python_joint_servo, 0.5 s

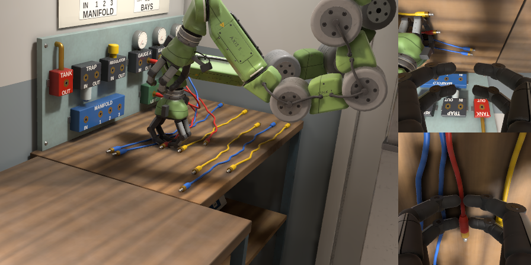R joints -35 26 39 32 40 -119 -106, 533 119 -2, 1 0 -100, -100 -2 -1, 3, tips 19 -12 131, 18 6 131, -18 13 130, -18 -16 130. L joints 12 -31 89 79 65 -147 -39, 492 261 209, 43 0 -91, 0 100 0, 23, tips 19 19 131, 18 -19 131, -18 -20 131, -18 20 131. Torso joints 703. Base. Camera -218 1524 589, 40 -86 -32, -89 -45 9
right.servo_j([-0.614, 0.454, 0.683, 0.552, 0.693, -2.071, -1.847])
right.gripper.move(0.003)
right.move_thumb(0.019, -0.012, 0.131)
right.move_index(0.018, 0.006, 0.131)
right.move_middle(-0.018, 0.013, 0.130)
right.move_ring(-0.018, -0.016, 0.130)
left.servo_j([0.206, -0.540, 1.560, 1.374, 1.137, -2.570, -0.681])
left.gripper.move(0.023)
left.move_thumb(0.019, 0.019, 0.131)
left.move_index(0.018, -0.019, 0.131)
left.move_middle(-0.018, -0.020, 0.131)
left.move_ring(-0.018, 0.020, 0.131)
torso.move(0.703)
base.move(0.000, 0.000, 0.000)

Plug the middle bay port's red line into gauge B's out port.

right.servo_j([-0.613, 0.455, 0.677, 0.549, 0.694, -2.067, -1.851])
right.gripper.move(0.000)
right.move_thumb(0.019, 0.009, 0.115)
right.move_index(0.018, -0.022, 0.105)
right.move_middle(-0.018, -0.016, 0.108)
right.move_ring(-0.018, 0.014, 0.109)
left.servo_j([0.206, -0.540, 1.561, 1.374, 1.138, -2.570, -0.680])
left.move_thumb(0.018, 0.020, 0.131)
left.move_index(0.018, -0.020, 0.131)
